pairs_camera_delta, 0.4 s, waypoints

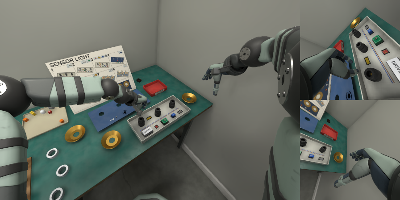R 246 -62 482, 0 70 71, -6 -71 70, 81, tips 13 -10 103, 18 89 104, 3 90 105, -11 90 102. L -41 51 621, 1 70 71, -58 59 -57, 13, tips 13 -22 104, 12 -57 105, 5 -37 62, -8 -34 55. Base. Head -3 45. Camera 558, 0 -70 -71

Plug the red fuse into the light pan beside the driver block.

R: position x=-1 y=+0 z=+0 | L: position x=-167 y=+15 z=-12 rotation rx=-0.3 ry=-10.7 rz=-10.6 grip=-1 thumb thumb_x=+1 thumb_y=+0 thumb_z=+0 index index_x=+0 index_y=+0 index_z=+0 middle middle_x=+0 middle_y=+0 middle_z=+1 ring ring_x=+0 ring_y=+0 ring_z=+1 | base forward=+0 left=+0 turn_left=+0.0
